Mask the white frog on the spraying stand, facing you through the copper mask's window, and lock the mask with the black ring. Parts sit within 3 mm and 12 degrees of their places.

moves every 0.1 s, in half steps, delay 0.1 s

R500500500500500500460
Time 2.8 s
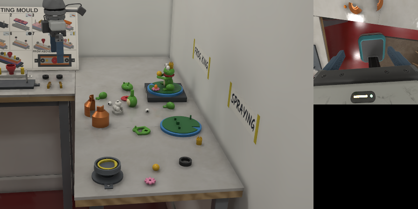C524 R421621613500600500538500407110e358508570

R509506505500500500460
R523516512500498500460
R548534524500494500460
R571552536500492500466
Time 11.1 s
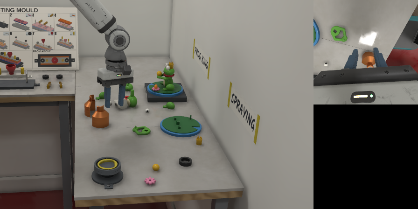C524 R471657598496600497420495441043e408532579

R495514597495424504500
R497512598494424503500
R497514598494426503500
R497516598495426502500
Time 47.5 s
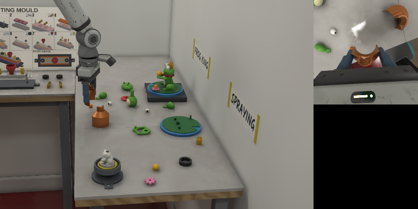C524 R445667633500600500482500402063e399533601

R494462435500494500500
R493458403500490500500
R492462380500488500500
R495466370499488502500
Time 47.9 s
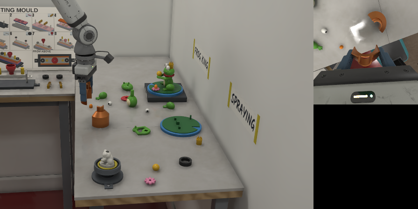C524 R444660619500600501487501401063e395527593

R500470366497490501500
R507474365497490501500
R511476365498488499500
R516480365500488500500
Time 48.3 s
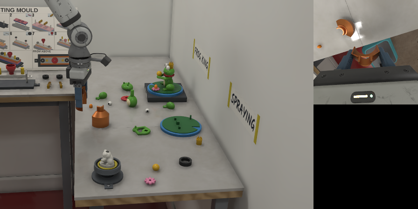C524 R444654592500600500495500400063e391520578

R522482366498488499500
R526484367497488501500
R535486367497488501500
R542488368497488501500
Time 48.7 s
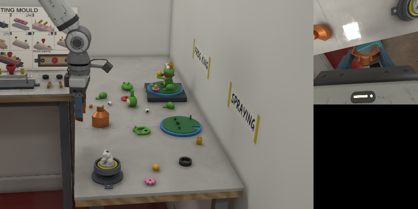C524 R448650566500600501503501400063e390518565

R548494369498488499500
R554500375498488499500
R561514383498488499500
R562530397497488501500
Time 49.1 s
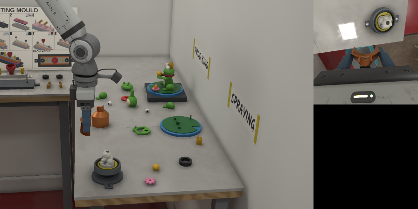C524 R458650540500600501511501401063e394521553

R554552429
R544564460500494500500
R530560487
R520544497
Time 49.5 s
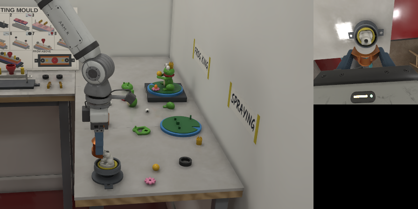C524 R467660528499600500517500401063e406530545

R508522502
R502506501
hold
hold
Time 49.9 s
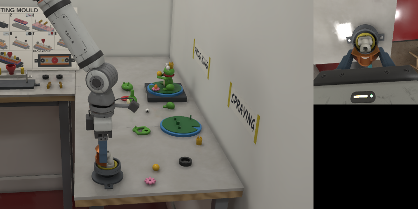C524 R469665528500600500517500401063e411534544

hold
R500500500
R502504501
R502508501
R502510501
R500510500
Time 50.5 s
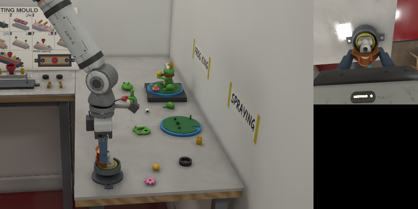C524 R469665528500600500517500401063e411535544

R500510500
R500510500
R500510500
R500510500
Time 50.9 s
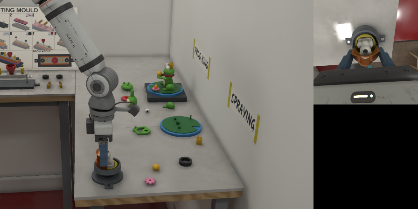C524 R470668528500600500517500401063e412536543

R500508500
R500504500
hold
hold
R500500500
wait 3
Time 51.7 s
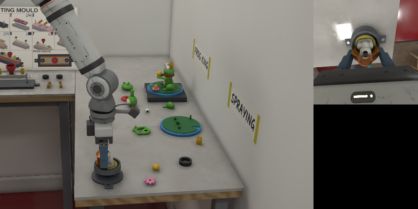C524 R470669528500600500517500401063e413537543

R500500500500500500517
hold
hold
hold
hold
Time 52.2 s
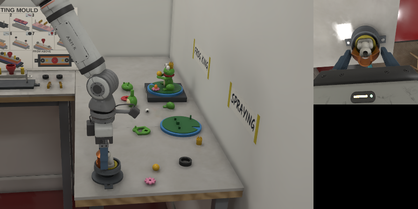C524 R470669528500600500517500401080e413537543

hold
R500494500
R498480499
R497458501498504499500
R497424505498510499503
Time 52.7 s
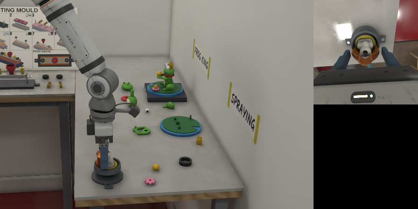C524 R470668528500600500517500401080e412536543

R496404520500518500500
R492406553500532500500
R488426586502546501500
R485448612502552501500
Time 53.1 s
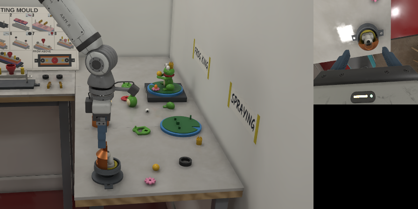C524 R469651532500600500505500400083e403527548

R483466625502552501500
R482480631500552500500
R481488633500554500500
R481496633502554501500
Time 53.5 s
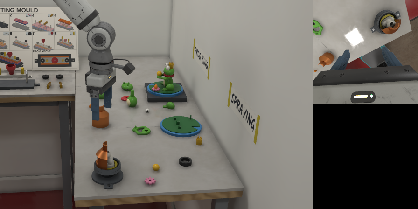C524 R466643556500600500469500405083e396521559

R481504633503554499500
R483512634503552499500
R482522631502552501500
R485536626502554501500
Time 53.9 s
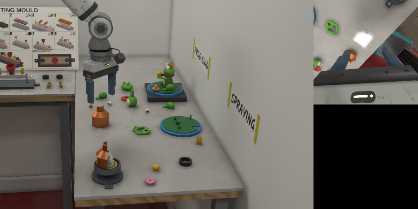C524 R462643583500600500437500423083e394521571

R486550615500550500500
R488562589501536498500
R491566559503522499500
R496556528
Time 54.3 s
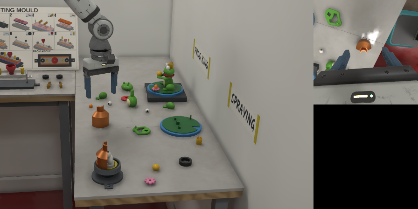C524 R459652606500600499415499447083e398525583

R501538512502504501500
R501518503
R500506500
hold
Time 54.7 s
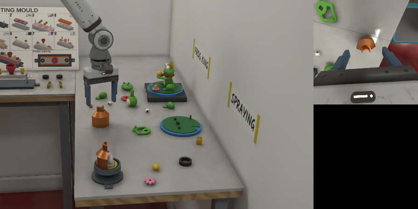C524 R458661609500600500413500451083e403530586

hold
R500512500
R500528500
R500546500500498500500
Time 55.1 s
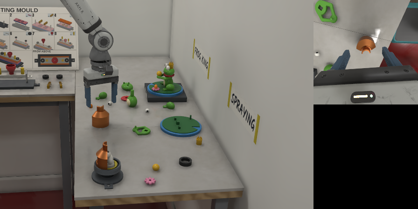C524 R458662609500600500413500451083e403530587

R500556500
R500558500
R500554500
R500544500
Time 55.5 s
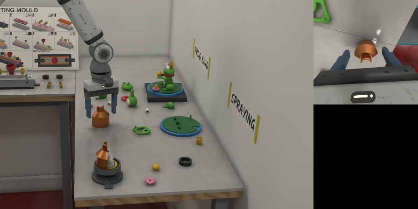C524 R458673609500600500413500451083e409536589

R500530500
R500514500
hold
hold
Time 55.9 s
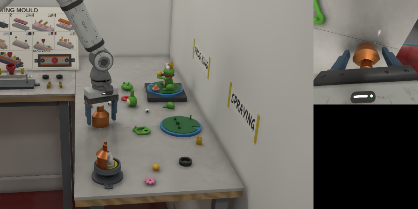C524 R458679609500600500413500450083e413540591

R500500500500500500460
R500500500500500500460
R500500500500500500460
R500498500500500500460
R500498500500500500460
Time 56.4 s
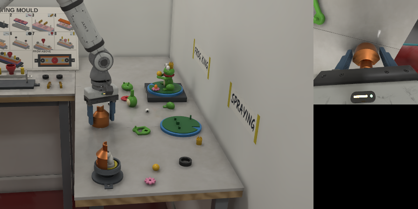C524 R458679609500600500413500450069e413540591

R500498500500500500490
R500498500500500500490
R500490500500500500490
R500478500
R498458499
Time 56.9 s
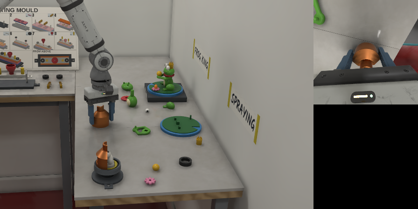C524 R458679609500600500413500450063e412540590

R498444499
R500450500
R498466499
hold
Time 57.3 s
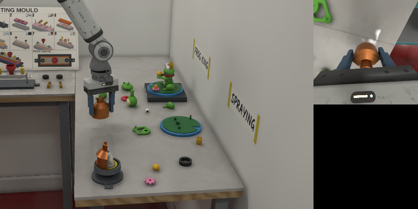C524 R458669609500600500413500450063e408534588

R500494500
hold
hold
R504482488500494500500
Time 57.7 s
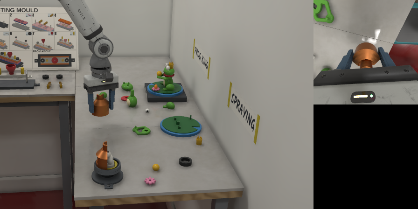C524 R458668609500600500413500450063e407533588

R508466473500484500500
R518454437500468500500
R527454408500456500500
R535456385498450499500
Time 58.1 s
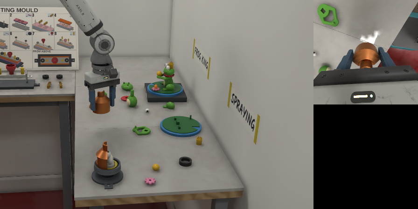C524 R461661601500600500422500438063e405530584

R538460375498448499500
R538466370498448499500
R539470369500448500500
R539474369498446499500
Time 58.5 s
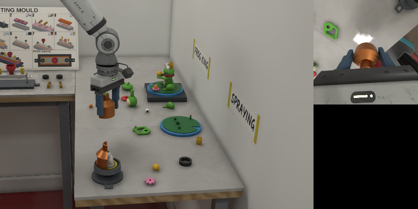C524 R468654576500600500448500414063e404527570

R539480369498446499500
R537486368497446501500
R537494368497448501500
R531508376498448499500
